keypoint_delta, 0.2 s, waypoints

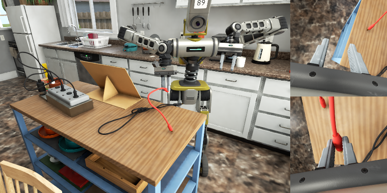R 101 379 932, 3 97 -25, -89 14 44, 17. L 391 263 901, -28 78 -56, -90 -2 43, 40. Base. Camera 1471, -1 41 91, 100 3 0

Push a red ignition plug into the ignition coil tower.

R495481523478498495505491473 L469543503476488507477490490
